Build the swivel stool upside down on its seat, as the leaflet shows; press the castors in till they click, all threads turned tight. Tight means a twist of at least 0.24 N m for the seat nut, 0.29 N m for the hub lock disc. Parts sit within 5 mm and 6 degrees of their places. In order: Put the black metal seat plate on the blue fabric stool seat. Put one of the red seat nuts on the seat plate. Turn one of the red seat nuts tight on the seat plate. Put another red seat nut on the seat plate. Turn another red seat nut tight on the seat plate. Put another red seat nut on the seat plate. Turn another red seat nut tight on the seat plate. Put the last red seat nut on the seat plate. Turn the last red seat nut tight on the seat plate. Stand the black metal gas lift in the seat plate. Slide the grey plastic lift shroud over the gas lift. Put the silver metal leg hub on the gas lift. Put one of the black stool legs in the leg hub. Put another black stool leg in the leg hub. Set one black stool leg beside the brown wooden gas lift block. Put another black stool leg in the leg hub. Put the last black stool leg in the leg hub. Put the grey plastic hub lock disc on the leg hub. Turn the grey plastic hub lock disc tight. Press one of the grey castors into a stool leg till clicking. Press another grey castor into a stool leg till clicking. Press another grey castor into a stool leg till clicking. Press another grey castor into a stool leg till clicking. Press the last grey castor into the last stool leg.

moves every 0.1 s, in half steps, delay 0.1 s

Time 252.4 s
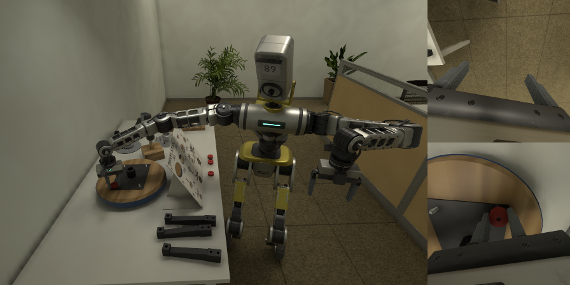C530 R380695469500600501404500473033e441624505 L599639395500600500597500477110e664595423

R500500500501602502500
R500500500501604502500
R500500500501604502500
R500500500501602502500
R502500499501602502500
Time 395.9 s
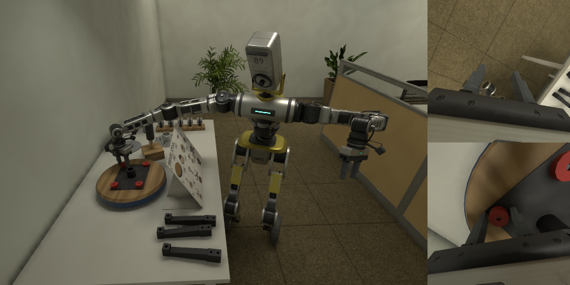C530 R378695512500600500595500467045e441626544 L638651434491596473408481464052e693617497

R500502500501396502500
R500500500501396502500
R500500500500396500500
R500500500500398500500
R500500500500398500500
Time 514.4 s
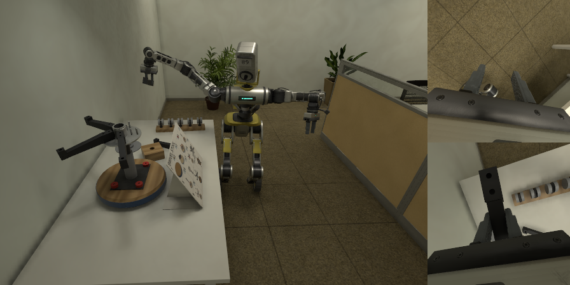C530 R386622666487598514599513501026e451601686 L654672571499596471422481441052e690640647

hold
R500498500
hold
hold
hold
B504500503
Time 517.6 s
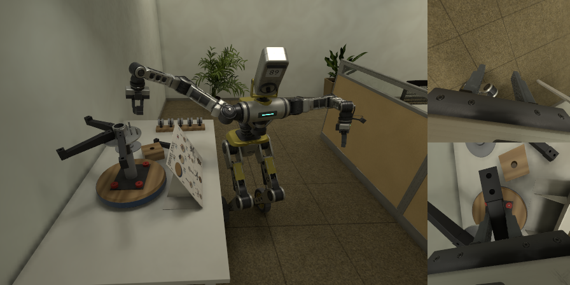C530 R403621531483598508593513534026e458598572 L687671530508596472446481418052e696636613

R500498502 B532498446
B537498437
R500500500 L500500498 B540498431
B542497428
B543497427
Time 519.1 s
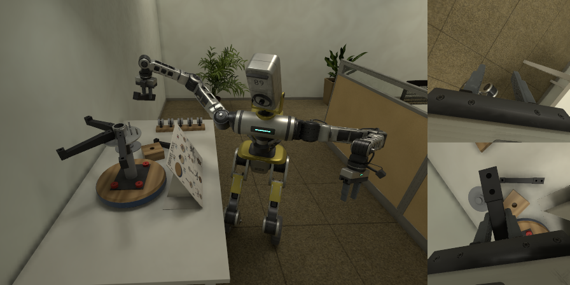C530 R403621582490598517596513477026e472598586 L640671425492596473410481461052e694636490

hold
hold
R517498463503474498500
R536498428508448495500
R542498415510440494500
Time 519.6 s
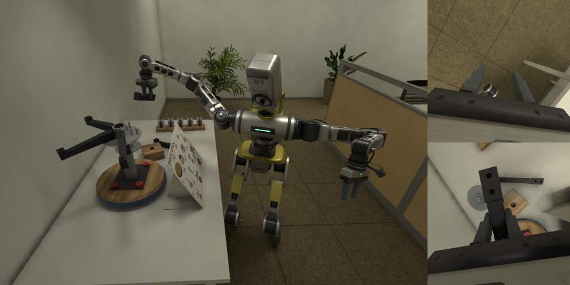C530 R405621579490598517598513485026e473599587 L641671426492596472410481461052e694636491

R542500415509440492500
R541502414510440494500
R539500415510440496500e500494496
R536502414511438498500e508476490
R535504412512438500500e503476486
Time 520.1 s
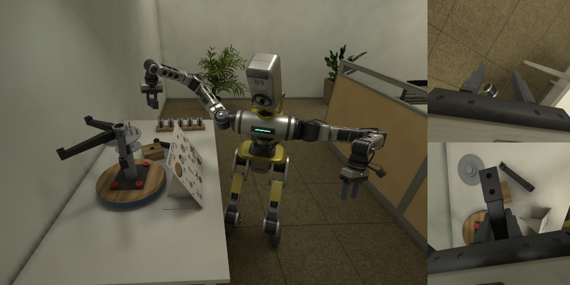C530 R416621556484597520591507542026e475598588 L641671426492596472410481461052e694636491

R531504410510440501500e487490482
R523502408510440501500e474496476
R512498405511440503500e467494466
R505494405509440504500e475482459
R495490404509440506500e481472455
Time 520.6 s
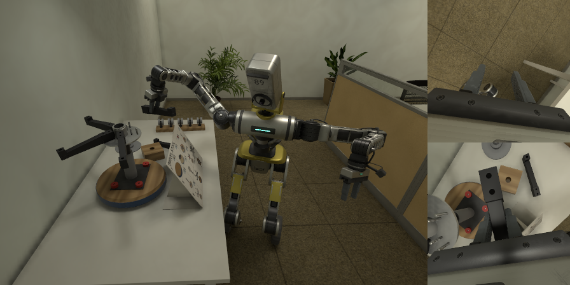C530 R423621531471594518553500585026e471594582 L641671426492596472410481461052e694636491

R485484403507440507500e475478452
R479482402507438507500e469488451
R480484411505442508500
R488490446503466508500
R496494482
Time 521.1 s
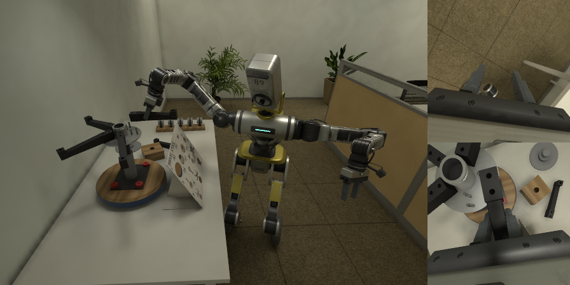C530 R420618505458591505498494600026e464589568 L641671426492596472410481461052e694636491

hold
R498498501499500498500
hold
hold
hold
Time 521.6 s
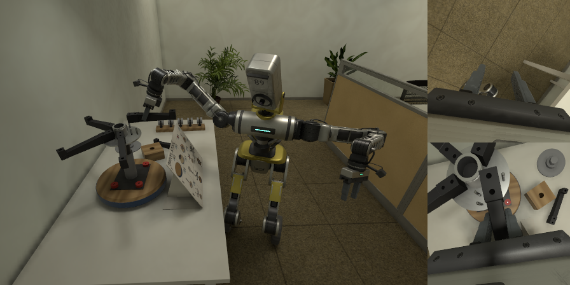C530 R419618503457590502494495600026e463590567 L641671426492596472410481461052e694636491

hold
R501498502
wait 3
R503500475501500502500
R507500451
R508502448
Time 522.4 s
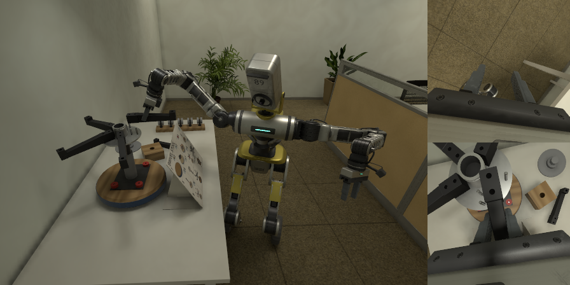C530 R420617499456590503494494600026e463589566 L641671426492596472410481461052e694636491

R505502459500500500500
R501508476
R503516489
R502516499
R501510502
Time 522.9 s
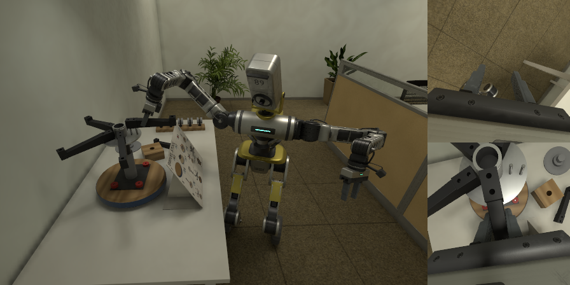C530 R421620492456590503494494600026e461586558 L641671426492596472410481461052e694636491

R500510500
R500512500
R501514502
R503512501
hold
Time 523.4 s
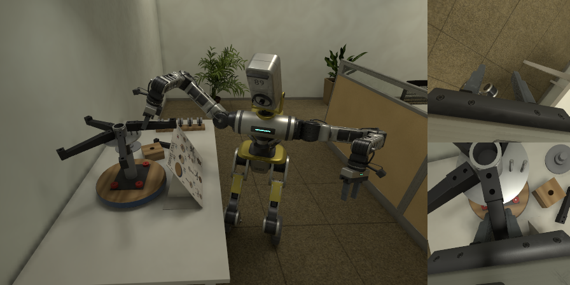C530 R421624492456590503494494600026e460587559 L641671426492596472410481461052e694636491

hold
R501500502
hold
R501502502
R501514502
R501526502e498504504
R502528499
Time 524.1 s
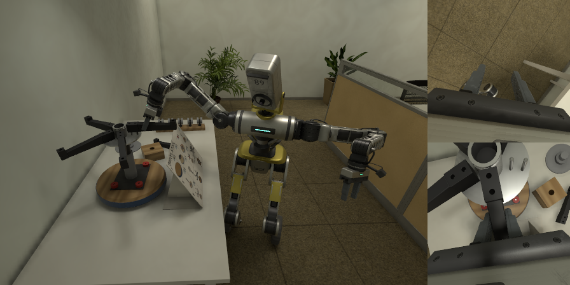C530 R421626492456590503494494600026e460588560 L641671426492596472410481461052e694636491

R502522499
R503512501
R501504502
hold
hold
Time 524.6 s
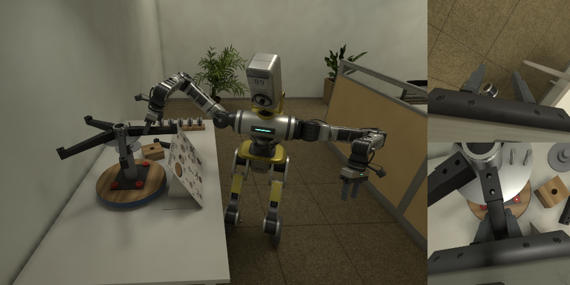C530 R421630492455589503494494600026e459590561 L641671426492596472410481461052e694636491

R500502500501500497522
hold
R500502500
hold
hold
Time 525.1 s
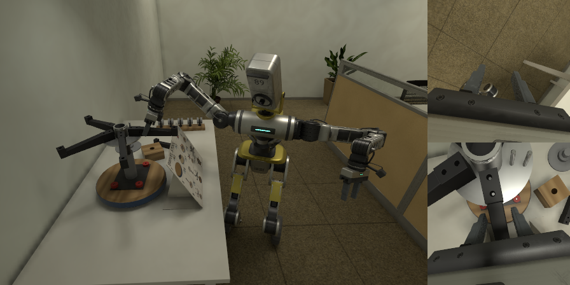C530 R421631492456590503494494600048e459590561 L641671426492596472410481461052e694636491

hold
R515468502500506500500
R528440511500516500500
R523450540500536500500
R507480568499556498500
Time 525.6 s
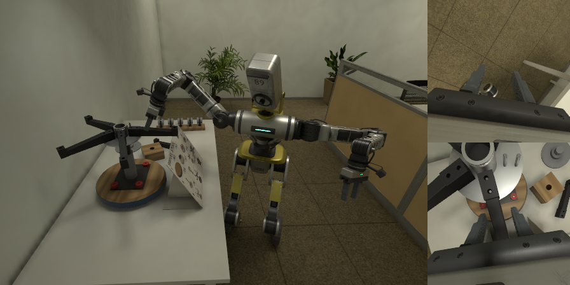C530 R425623494456590507503494600048e462586560 L641671426492596472410481461052e694636491

R498496581499564498500e527486521
R498500584500564500500
R500500583500564500500
R497502582500564500500
R498506581500564500500
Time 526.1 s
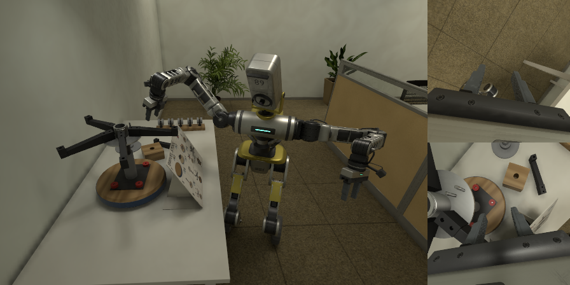C530 R425622516468590529559495581048e468583566 L641671426492596472410481461052e694636491

R500510580498564501500e522496520
R499518578498566501500e522496520
R500522575500564500500e516500518
R500530573500564500500e511504517
R501534570498564501500e509506518
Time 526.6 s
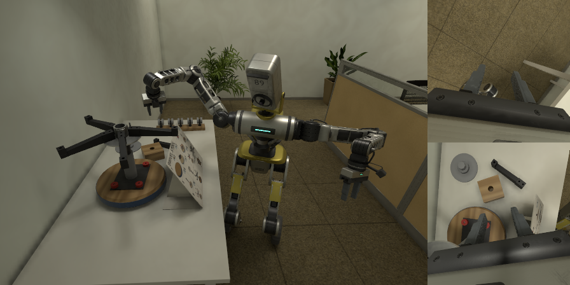C530 R424626538490591541595496531048e473583572 L641671426492596472410481461052e694636491

R501540566498564501500e506508517
R500544561500564500500e504508514
R501548558501564502500
R502550556501564502500
R502552553498564501500
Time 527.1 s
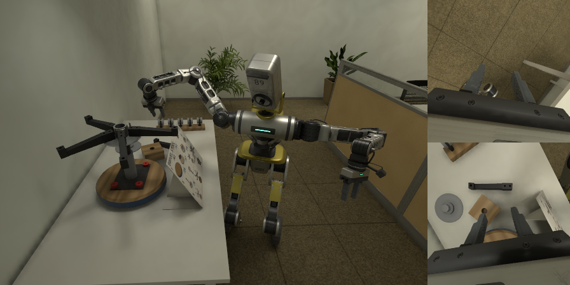C530 R425639556515591538595497470048e475585577 L641671426492596472410481461052e694636491

R500554549499564503500
R499556548501564502500
R500558545501562502500
R499560543501562502500
R499560543501564502500e492518510
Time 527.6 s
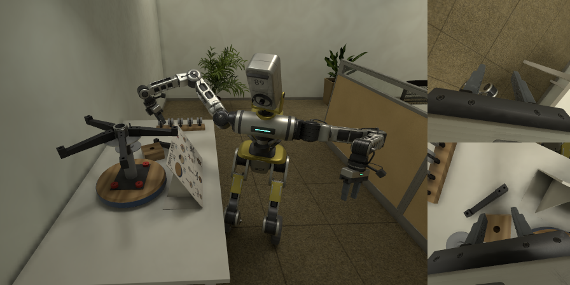C530 R425654569533591523561498421048e473591581 L641671426492596472410481461052e694636491

R499560543501564502500
R499558543501564502500
R496558543501564502500
R493560542501562502500
R494560544501562502500
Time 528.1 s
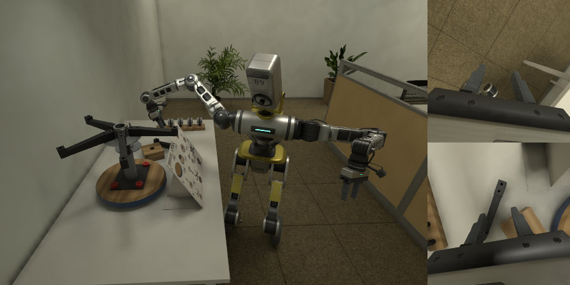C530 R424671581540592500503499400048e471598585 L641671426492596472410481461052e694636491

R496560540501562502500
R504568528503554501500
R509572515503544501500
R509546506500524500500
hold
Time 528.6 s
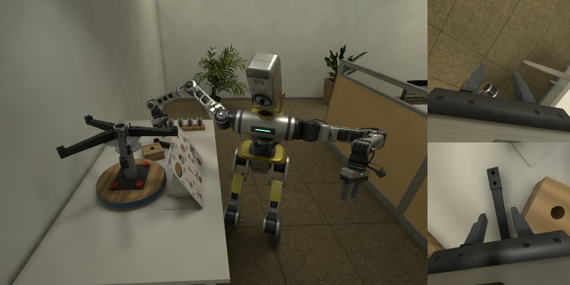C530 R425689589535592482454500411048e470607590 L641671426492596472410481461052e694636491

R500500500501500502500
hold
hold
R515534493e498504501
R528568485e498512504
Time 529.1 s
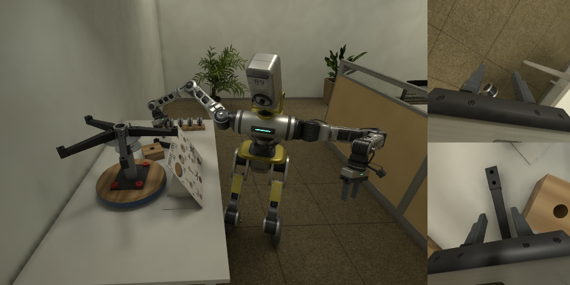C530 R425690589534592482454500411048e471608590 L641671426492596472410481461052e694636491

R530576484
R525566487
R520554490
R516542492
R508524495
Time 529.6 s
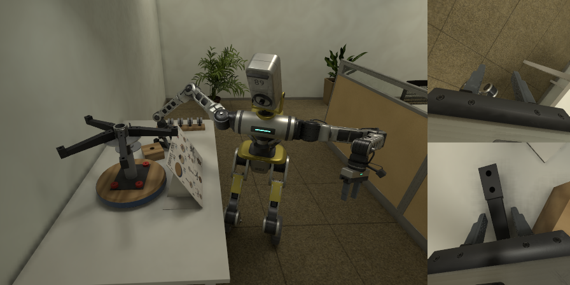C530 R432708585534592482454500411048e470613592 L641671426492596472410481461052e694636491

hold
hold
hold
R500498500500500500460
R500500500499500498460
R500500500499500498474
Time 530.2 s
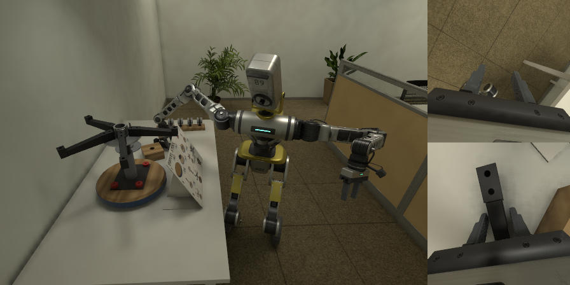C530 R433710584534592482454500411026e470614592 L641671426492596472410481461052e694636491

hold
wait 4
R502466499
R498432497500502500500
R485418479501514502500
R470422455500526500500
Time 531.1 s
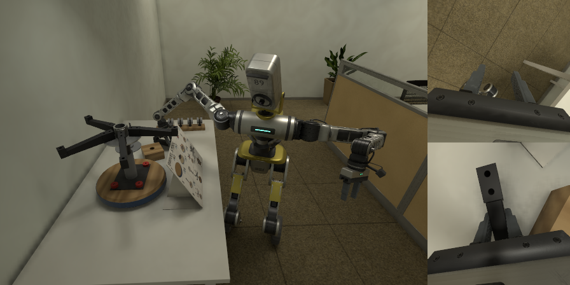C530 R433703584534592482453500412026e472610592 L641671426492596472410481461052e694636491

R459430438500530500500
R453436432500532500500
R453440428500532500500
R453440428500532500500e494500494
R458436429500532500500e500508504
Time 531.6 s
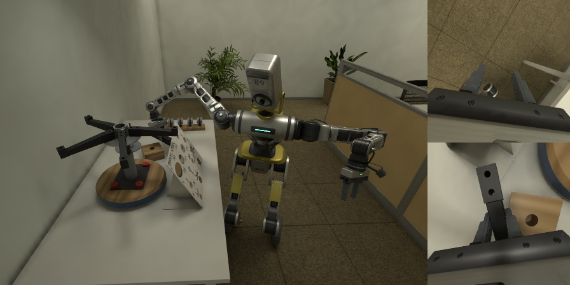C530 R422684568528592474431500428026e471601587 L641671426492596472410481461052e694636491

R465432432499532503500e503508508
R482426436501532502500e512504511
R501420445500532500500e521498515
R527418464500532500500e541498529
R548420479500532500500e559506541
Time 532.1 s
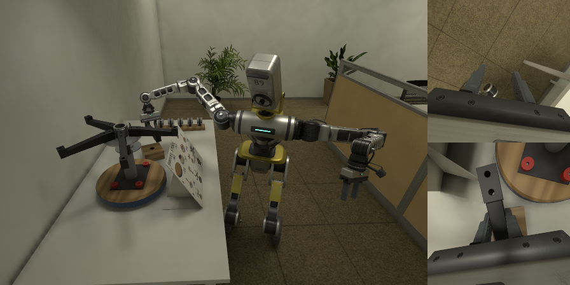C530 R415664550518593467412500452026e473602589 L641671426492596472410481461052e694636491

R561422488500532500500e564512543
R558424487500532500500e550532539
R533422473500532500500e512538523
R502422454500532500500e471528499
R473430441501532497500e446502474
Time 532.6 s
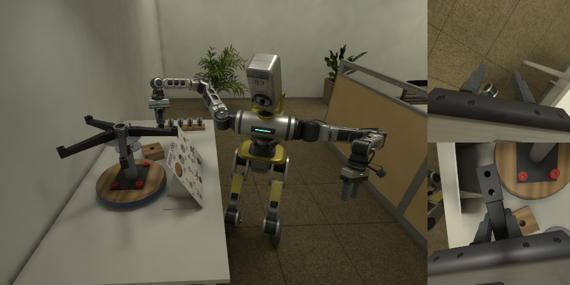C530 R428642545506593464402499481026e486608599 L641671426492596472410481461052e694636491

R452438438501532497500e442474456
R441446435500532500500
R436450434501532502500
R434450435501532502500
R441454440500530500500
